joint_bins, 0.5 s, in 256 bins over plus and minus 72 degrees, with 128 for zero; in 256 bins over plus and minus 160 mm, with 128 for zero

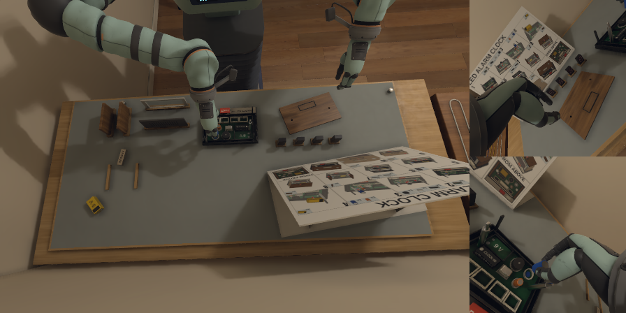R joints 124 47 -98 108 91 -82 120, 566 -30 83, 0 0 -100, 100 -2 0, 6, tips 14 25 104, 14 50 105, 6 37 53. L joints 96 114 -71 135 100 -66 66, 466 324 135, 0 -1 -100, -100 9 0, 9, tips 13 -24 104, 13 -54 105, 5 -36 62. Torso joints 125. Base. Camera 813 46 682, -27 -3 -96, 5 100 -5

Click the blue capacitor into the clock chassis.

124 126 126 128 123 129 130 0 128 128 128 128 128 128 128 128 128 128 128 128 128 128 128 128 28 128 128 128 128 128 128 128 128 128 128 128 128 128
